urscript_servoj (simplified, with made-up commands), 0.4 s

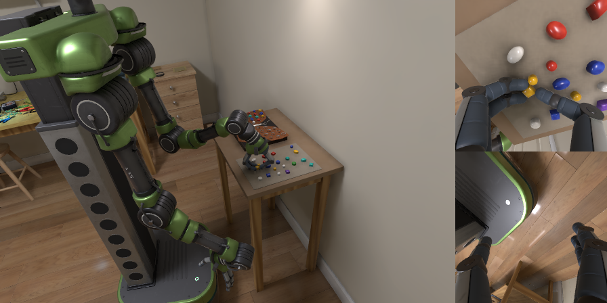R joints 17 0 57 15 -112 24, 257 -248 456, -29 8 -95, 73 -63 -28, 126, tips 0 -75 146, 12 74 147, -12 74 147. L joints -31 7 111 -9 -79 -168, 499 -8 782, 1 0 -100, 95 -30 1, 10, tips 0 14 128, 12 -12 130, -12 -13 130. Torso joints 500. Base. Camera 329 -868 1505, 5 81 -58, 99 -12 -9
right: servoj([0.2973, 0.0021, 0.9959, 0.2652, -1.9498, 0.4141])
right: rq_move(0)
right: set_thumb([0.000, -0.075, 0.146])
right: set_index([0.012, 0.074, 0.147])
right: set_middle([-0.012, 0.074, 0.147])
left: servoj([-0.5342, 0.1274, 1.9417, -0.1517, -1.3719, -2.9365])
left: rq_move(235)
left: set_thumb([0.000, 0.014, 0.128])
left: set_index([0.012, -0.012, 0.130])
left: set_middle([-0.012, -0.013, 0.130])
set_torso([0.500])
set_base([0.000, 0.000, 0.0000])

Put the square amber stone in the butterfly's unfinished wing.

right: servoj([0.2974, 0.0017, 0.9969, 0.2652, -1.9502, 0.4141])
left: servoj([-0.5338, 0.1348, 1.9565, -0.1500, -1.3988, -2.9404])
left: rq_move(241)
left: set_thumb([0.000, 0.013, 0.128])
left: set_index([0.012, -0.012, 0.129])
left: set_middle([-0.012, -0.011, 0.129])
set_base([0.000, 0.000, -0.0001])
